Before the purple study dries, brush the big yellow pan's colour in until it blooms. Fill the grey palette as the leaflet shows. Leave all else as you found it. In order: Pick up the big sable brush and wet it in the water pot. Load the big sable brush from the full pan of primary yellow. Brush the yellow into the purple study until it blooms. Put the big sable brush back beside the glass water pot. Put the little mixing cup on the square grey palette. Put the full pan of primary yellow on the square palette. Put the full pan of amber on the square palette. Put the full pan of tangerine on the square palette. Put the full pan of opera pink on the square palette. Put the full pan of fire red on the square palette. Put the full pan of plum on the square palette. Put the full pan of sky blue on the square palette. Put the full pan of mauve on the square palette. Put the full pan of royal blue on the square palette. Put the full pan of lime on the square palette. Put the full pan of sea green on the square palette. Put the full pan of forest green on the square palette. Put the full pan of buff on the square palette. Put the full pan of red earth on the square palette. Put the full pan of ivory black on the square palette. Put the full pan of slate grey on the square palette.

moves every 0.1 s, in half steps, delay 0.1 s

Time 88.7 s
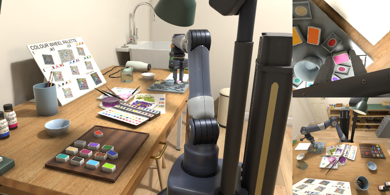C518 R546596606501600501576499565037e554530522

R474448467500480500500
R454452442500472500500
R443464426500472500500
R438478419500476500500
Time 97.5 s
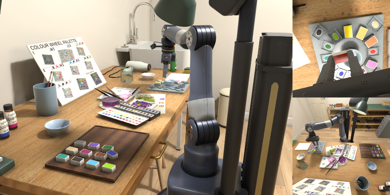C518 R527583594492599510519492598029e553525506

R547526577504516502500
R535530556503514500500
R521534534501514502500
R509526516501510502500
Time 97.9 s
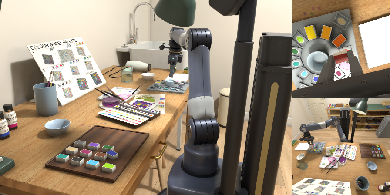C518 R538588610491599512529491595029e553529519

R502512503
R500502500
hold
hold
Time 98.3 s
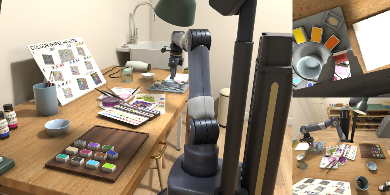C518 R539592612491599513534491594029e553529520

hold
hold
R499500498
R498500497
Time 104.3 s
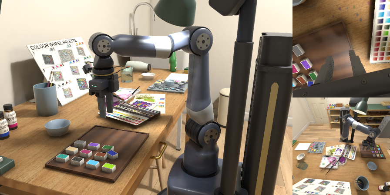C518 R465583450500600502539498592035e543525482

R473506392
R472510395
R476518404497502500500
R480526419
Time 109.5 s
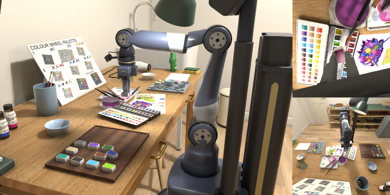C518 R480583510496600505514495599019e565524487

R549500597504492502500
R554500597504492502500
R558500596503492500500
R560498592503492500500
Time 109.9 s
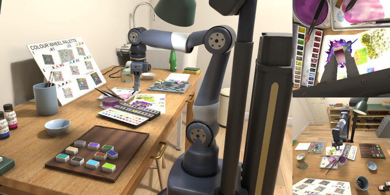C518 R491583532494600507507493599019e566524483

R565498589504492499500
R569500588504492499500
R573500586503492500500
R575500582503492500500
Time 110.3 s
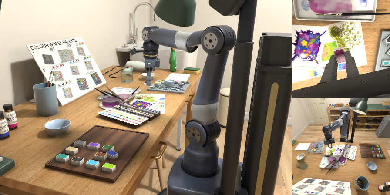C518 R505583551494599509501491600019e563524482

R575500579503492500500
R577500581504492499500
R577500581504492499500
R577500581503494500500
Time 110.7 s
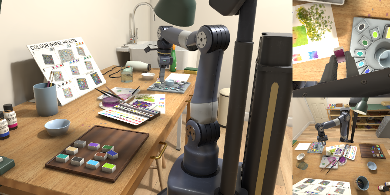C518 R521583568492599510495490599019e559524485

R577502581503494500500
R577508581503494500500
R574514577503494500500
R568522572503492500500
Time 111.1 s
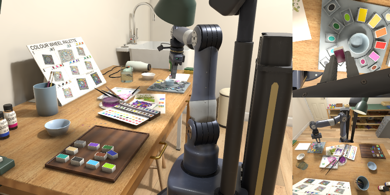C518 R538583585491599511490488599019e556524495

R557530560503492500500
R538534540503492500500
R519532521503494500500
R506520508
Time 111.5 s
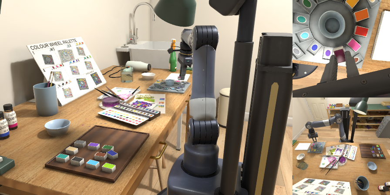C518 R550589598489599512484487598019e557526507

R501506502502500499500
hold
hold
hold
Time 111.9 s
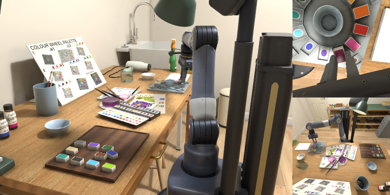C518 R551592599490599513483486598019e557526507

hold
R499500498
hold
R499500498
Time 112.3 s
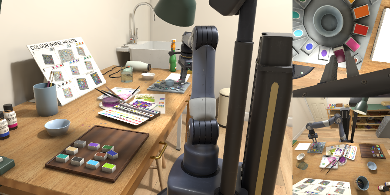C518 R551592599490599513483486598019e557526507

hold
hold
R500506500
R501512502500498500500
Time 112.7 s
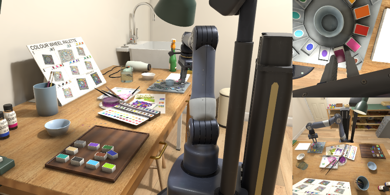C518 R551592599490599513483486598019e557526507

R501514502
R501510502
R503506498
R505502494496500498500
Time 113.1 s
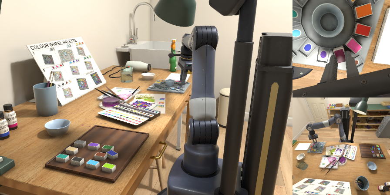C518 R551595599490599513482486597019e557526508

R505502497491500491500
R500504500486500488500
R498506501486500488500
R498506501489500488500
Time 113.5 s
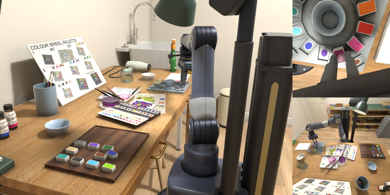C518 R552595598495600507482492598019e557526511

hold
hold
R500500500
hold
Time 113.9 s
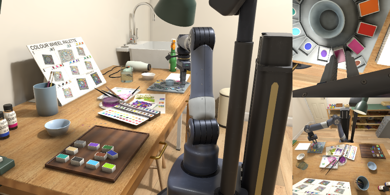C518 R552596599500600502482498598019e556527514

R500500500500500500510
R500500500500500500505
hold
hold
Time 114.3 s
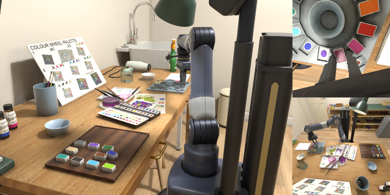C518 R552596599500600502482498598024e556527514

R499496498
R497474495500496500500
R489450488500492500500
R467446467500486500500
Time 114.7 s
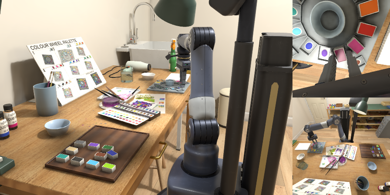C518 R551594598500600502480498598024e556527513

R444452444500482500500
R430466429500484500500
R426480423498486501500
R425492421497488500500
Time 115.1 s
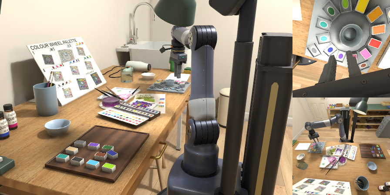C518 R541584588500600502470498595024e555525503

R423496422499490498500
R423498422500490500500
R424500424498488501500
R424500424498486501500
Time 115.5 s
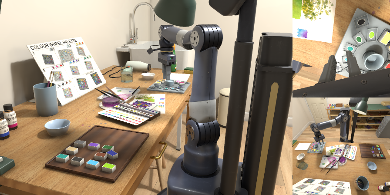C518 R524583570501600502462498592024e556524491

R424500424498486501500
R425500421498486501500
R425500421498486501500
R428500419498486501500
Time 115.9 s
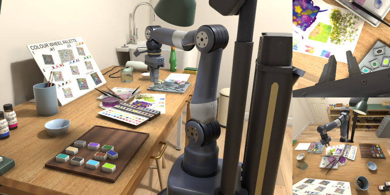C518 R508583554500600501452499588024e559524486

R431502416498488501500
R436500413498488501500
R438500409498486501500
R444500407498484501500
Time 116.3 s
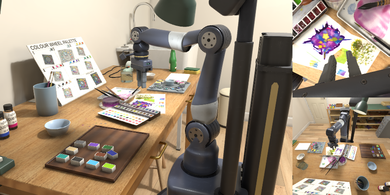C518 R493583535500600501444499583024e562524485

R449500406500486500500
R454500403500486500500
R458500400498486501500
R465500398498486501500
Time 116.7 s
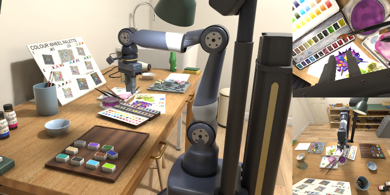C518 R482583514500600502435499576024e562524487

R469500397498486501500
R472500395497486500500
R478500396497488500500
R481502393498488501500
